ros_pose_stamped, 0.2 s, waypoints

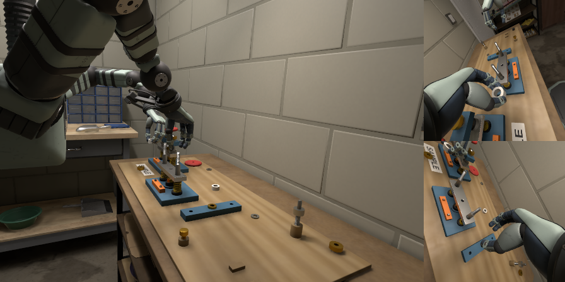R 397 -138 202, -1 1 -100, 89 46 0, 31, tips 13 17 105, 20 62 105, 5 62 105, -8 34 55. L 406 150 163, -26 -15 -95, -49 87 0, 20, tips 12 -23 104, 20 -54 105, 5 -57 105, -9 -36 47. Base. Camera 146 -787 353, 47 86 -19, 88 -47 6
right_pose: {position: {x: 0.3966, y: -0.1384, z: 0.2021}, orientation: {x: -0.522, y: -0.853, z: -0.001, w: 0.004}}
right_gripper: {position: 0.0315}
right_thumb: {thumb_x: 0.0127, thumb_y: 0.0175, thumb_z: 0.1046}
right_index: {index_x: 0.0199, index_y: 0.0616, index_z: 0.1054}
right_middle: {middle_x: 0.0050, middle_y: 0.0615, middle_z: 0.1053}
right_ring: {ring_x: -0.0082, ring_y: 0.0340, ring_z: 0.0554}
left_pose: {position: {x: 0.4058, y: 0.1495, z: 0.1627}, orientation: {x: 0.253, y: -0.955, z: 0.040, w: 0.149}}
left_gripper: {position: 0.0195}
left_thumb: {thumb_x: 0.0125, thumb_y: -0.0235, thumb_z: 0.1043}
left_index: {index_x: 0.0200, index_y: -0.0543, index_z: 0.1052}
left_middle: {middle_x: 0.0053, middle_y: -0.0569, middle_z: 0.1052}
left_ring: {ring_x: -0.0088, ring_y: -0.0358, ring_z: 0.0469}
base: {forward: 0.0000, left: 0.0000, turn_left: 0.000}

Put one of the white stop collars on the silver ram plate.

right_pose: {position: {x: 0.3867, y: -0.1790, z: 0.1685}, orientation: {x: -0.461, y: -0.887, z: 0.000, w: 0.005}}
right_gripper: {position: 0.0324}
right_thumb: {thumb_x: 0.0127, thumb_y: 0.0167, thumb_z: 0.1048}
right_index: {index_x: 0.0199, index_y: 0.0617, index_z: 0.1055}
right_middle: {middle_x: 0.0050, middle_y: 0.0618, middle_z: 0.1055}
right_ring: {ring_x: -0.0082, ring_y: 0.0335, ring_z: 0.0563}
left_pose: {position: {x: 0.4178, y: 0.1047, z: 0.1860}, orientation: {x: 0.253, y: -0.955, z: 0.043, w: 0.149}}
left_gripper: {position: 0.0046}
left_thumb: {thumb_x: 0.0135, thumb_y: -0.0351, thumb_z: 0.1014}
left_index: {index_x: 0.0192, index_y: -0.0488, index_z: 0.1033}
left_middle: {middle_x: 0.0047, middle_y: -0.0522, middle_z: 0.1041}
left_ring: {ring_x: -0.0088, ring_y: -0.0358, ring_z: 0.0468}
base: {forward: 0.0000, left: 0.0001, turn_left: 0.000}
